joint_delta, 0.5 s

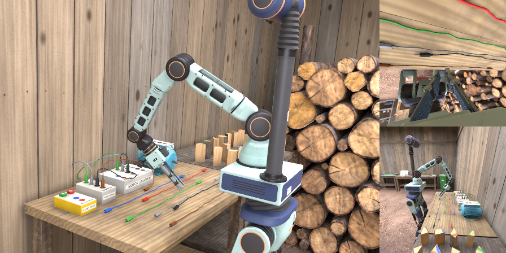R joints -21 54 -14 99 -3 68 -20, 362 -4 94, -58 -33 -74, 49 -87 -1, 19. Torso joints 426. Base. Camera -438 1335 646, 49 -85 -19, -86 -51 6

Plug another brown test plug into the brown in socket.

R591527485424596567554500 B500500500
